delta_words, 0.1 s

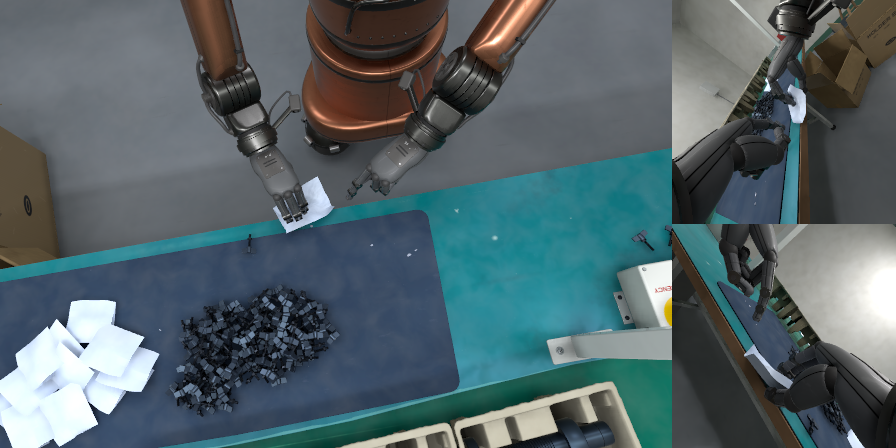R -107 685 238, 15 93 -34, 43 -37 -82, 13, tips 13 25 105, 18 49 106, 4 52 105, -10 53 102. L 29 673 270, -15 98 -13, 75 20 63, 0, tips 28 -65 79, 24 -92 102, 4 -34 54, -8 -31 49. Camera 707, -6 96 29, 100 6 0

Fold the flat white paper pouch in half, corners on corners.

R left 2 down 2 away 3 close 9t500505500i500493500m500495500r500495500 L right 0t500500500i500501500m500500500r500500500
